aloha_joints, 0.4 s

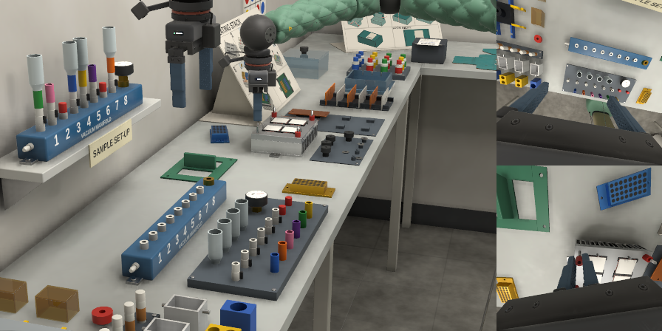R joints 93 37 -97 101 -89 84 -135, 785 -110 94, 0 0 -100, 32 -95 0, 13. L joints -20 121 21 102 118 -82 21, 693 556 329, 0 0 -100, 0 -100 0, 110. Torso joints 640. Base. Camera 195 1803 678, 29 -90 -34, -95 -31 0
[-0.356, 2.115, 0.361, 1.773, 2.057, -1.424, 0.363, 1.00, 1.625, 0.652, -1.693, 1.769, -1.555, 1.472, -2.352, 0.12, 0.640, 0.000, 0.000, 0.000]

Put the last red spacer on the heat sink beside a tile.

[-0.357, 2.115, 0.361, 1.772, 2.057, -1.423, 0.362, 1.00, 1.621, 0.652, -1.695, 1.768, -1.560, 1.469, -2.353, 0.07, 0.640, 0.000, 0.000, 0.000]
